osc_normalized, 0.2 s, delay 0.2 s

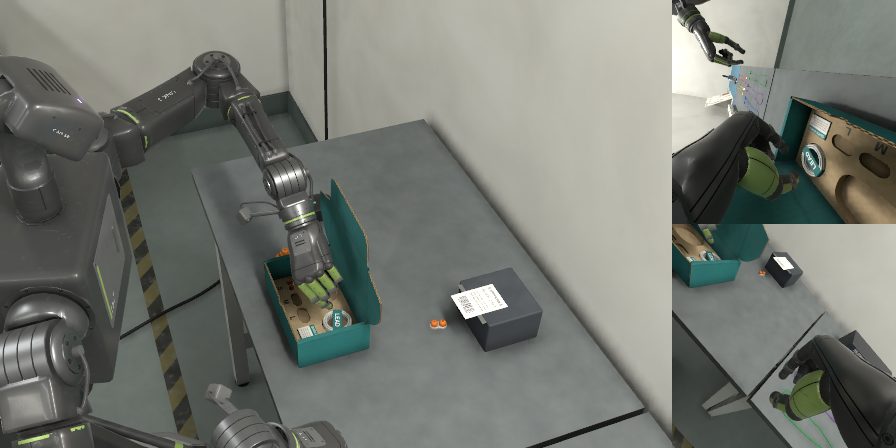R 395 -300 132, 1 0 -100, 84 54 1, 9, tips 15 30 125, 15 64 125, 6 44 74, -10 40 66, -21 39 60. L 441 80 93, 48 -8 -87, 14 99 -1, 16, tips 15 -25 125, 15 -68 126, 7 -43 74, -10 -40 66, -22 -39 59. Base. Camera 386 -915 1165, 5 74 -67, 100 -8 0

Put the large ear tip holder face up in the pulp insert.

[-0.105, -0.152, 0.001, 0.008, -0.011, -0.064, 0.80, 0.000, 0.000, 0.000, 0.000, 0.000, 0.000, 0.000, 0.000, 0.000, 0.000, 0.000, 0.000, 0.000, 0.000, 0.000, -0.073, -0.006, 0.010, 0.007, 0.108, 0.174, 0.87, 0.000, 0.000, 0.000, 0.000, 0.000, 0.000, 0.000, 0.000, 0.000, 0.000, 0.000, 0.000, 0.000, 0.000, 0.000, 0.000, 0.000, 0.000]
